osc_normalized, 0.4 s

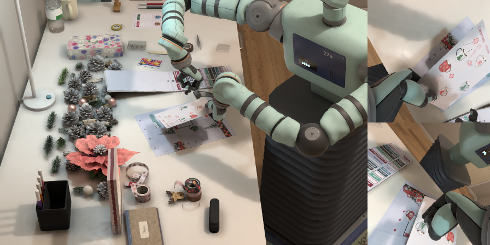R 375 -319 109, 24 -17 -96, -69 67 -29, 0, tips 18 37 68, 15 40 104, 5 37 63. L 363 -235 86, -34 -85 -41, -2 -42 91, 0, tips 14 -34 104, 18 -40 105, 3 -42 104. Camera 1504 784 1300, -55 -54 -64, -70 71 0

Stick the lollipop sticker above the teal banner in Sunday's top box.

[0.494, -0.012, -0.046, 0.095, 0.027, 0.015, 1.00, 0.000, 0.000, 0.000, 0.001, -0.008, 0.001, 0.000, 0.000, 0.000, 0.090, -0.154, 0.002, -0.022, 0.115, -0.009, 1.00, 0.000, 0.000, 0.000, 0.000, 0.000, 0.000, 0.000, 0.000, 0.000]
